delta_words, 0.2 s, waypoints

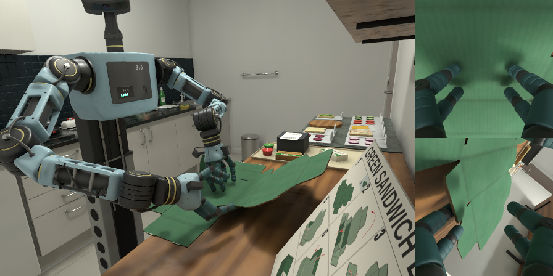R 21 299 586, 81 33 48, -8 -74 66, 61, tips 18 -40 131, 19 38 131, -19 38 131, -19 -38 131. L 33 364 791, 21 97 -13, 53 0 85, 60, tips 18 38 131, 19 -38 131, -19 -38 131, -19 38 131. Base. Camera 1247, -2 25 97, 100 6 0

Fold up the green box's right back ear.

R right 5 up 18 away 27 tipaway 0 close 2t501502500i500500500m500500500r500500500 L down 7 away 1 tipaway 0 open 2t501499500i500497501m500500500r500499500
